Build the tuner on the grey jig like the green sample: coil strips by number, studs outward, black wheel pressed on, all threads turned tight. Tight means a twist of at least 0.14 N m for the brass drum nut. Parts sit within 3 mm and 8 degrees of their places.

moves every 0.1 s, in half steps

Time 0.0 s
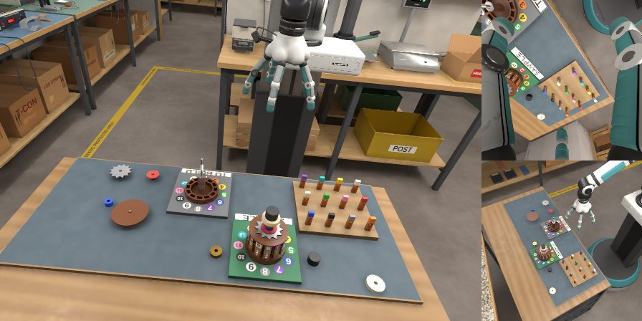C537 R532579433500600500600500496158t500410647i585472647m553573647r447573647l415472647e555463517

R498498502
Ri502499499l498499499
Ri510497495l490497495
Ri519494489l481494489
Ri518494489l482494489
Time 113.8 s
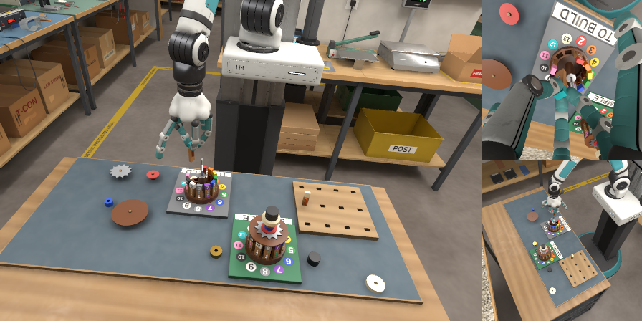C537 R476616417501600500585499447006t500489646i590470645m506509646r493509646l411471645e500471471

R498586502
R500566502
R500548502
R500524502
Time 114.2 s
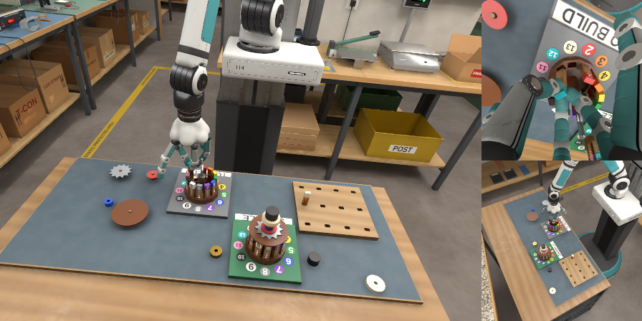C537 R475632417500600500585500447006t500489646i590470645m506509646r493509646l411471645e495479460

hold
R500498502
hold
hold
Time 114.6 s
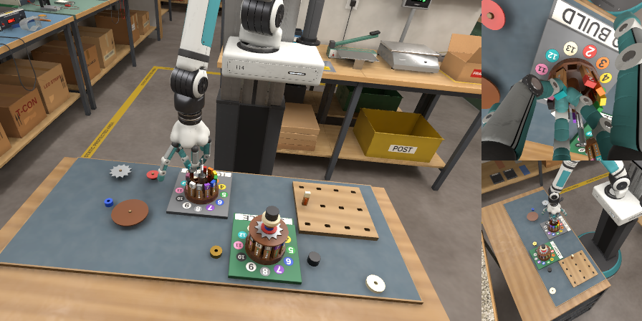C537 R475633417500600500585500447006t500489646i590470645m506509646r493509646l411471645e495479460

R500500502500498500500
R498502502500496500500
R498504500
R500504502
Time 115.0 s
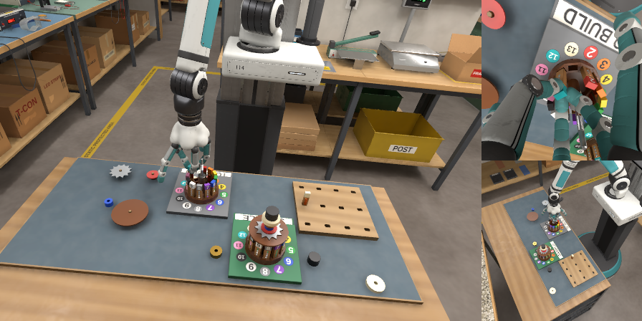C537 R475634417500600500586500448006t500489646i590470645m506509646r493509646l411471645e495480459

R500506502
R500506502
R500508502
R500510502
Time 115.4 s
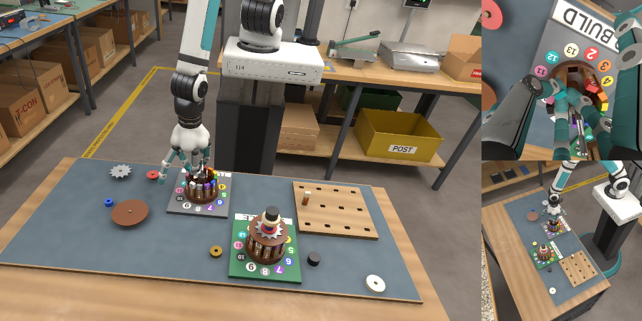C537 R475635417500600500586500448006t500489646i590470645m506509646r493509646l411471645e494481458

R500510502
R498508500t500510495m496492496r505493495
R498506502t500503498m498497498r502497498
R500504502t500499500m500500499r499500500
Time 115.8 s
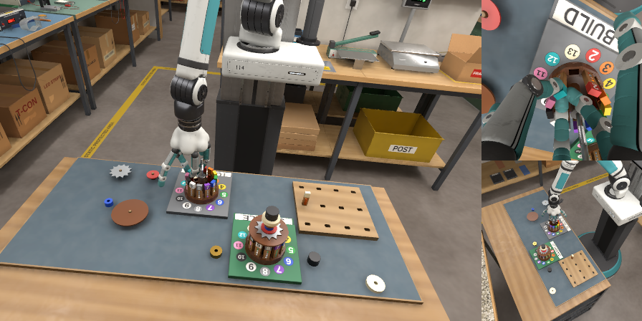C537 R475637417500600500586500448007t500488647i590470645m507510647r493510646l411471645e494482457

Rm500501500r499501500
Rm500501500
Rt500500499m501501500r499501500
Rt500497500i501500499m502503500r498502500l498499499
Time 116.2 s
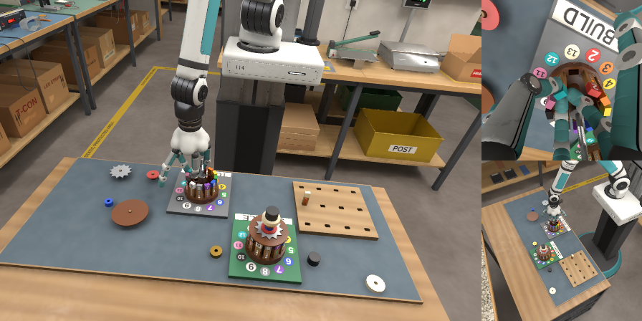C537 R475638417500600500586500448010t500487646i590470645m507511647r492511647l411471645e494483457

Rt500492500i508497495m505506500r496506500l491497495
R498490502i513496492m504505500l487496493
R500466502t500496500i515495490m503503500r498503500l483495490
R500442502i514496490l488496492
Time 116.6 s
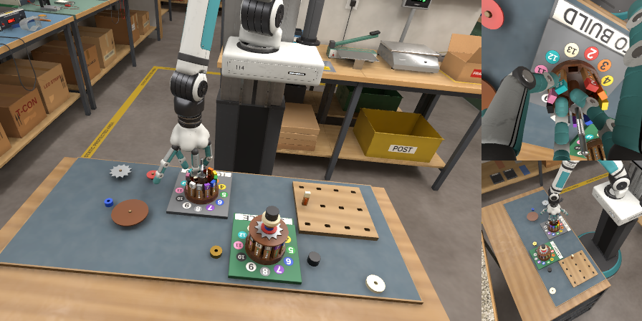C537 R475633417500600500586500448023t500480647i603466637m511516647r488516647l396466637e494481458

R500422502i510497492l490496492
R502418502i507498494l494498494
R506424501500502500500l495498496
R516438500500506500500i503499498
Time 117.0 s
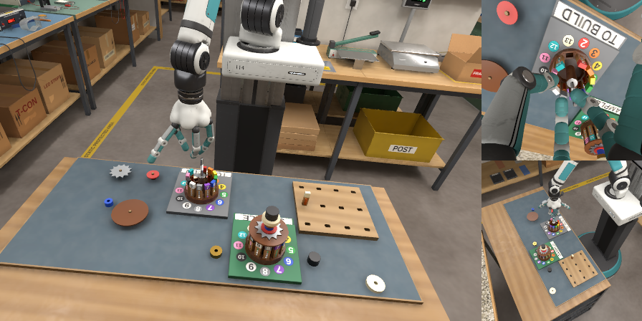C537 R476617417500600500585500447023t500480647i612464630m512516647r489516647l388464630e500471470

R538458498500514500500
R562476493500522500500
R583492491500530500500
R597504489500536498500
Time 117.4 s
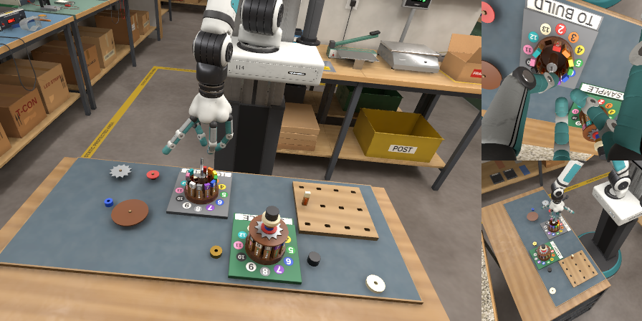C537 R491613415499600500574500433023t500480647i613463629m512516647r489516647l388463629e507468474

R606514490500538498500
R608522490500538498500
R608528490500538498500
R607530488500540498500
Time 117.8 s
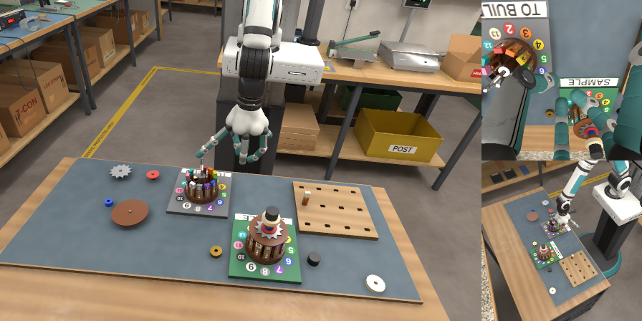C537 R514618413499600500552501414023t500480647i613463629m512516647r489516647l388463629e516469469

R607532488500540498500
R607534488500540498500
R608536490500538498500
R605534488498538498500
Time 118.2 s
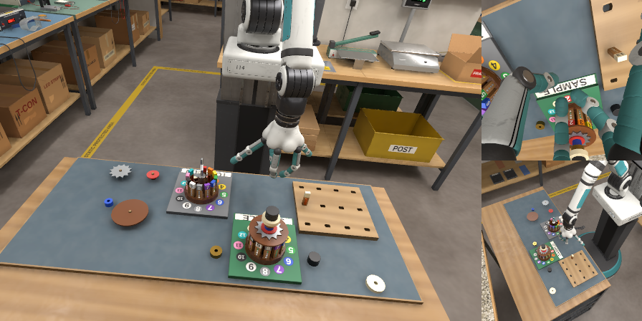C537 R538625410499600501525501403023t500480647i613463629m512516647r489516647l388463629e527474462

R603532488498538498500
R595528489500536498500
R580524491500530498500
R558518494498522498500
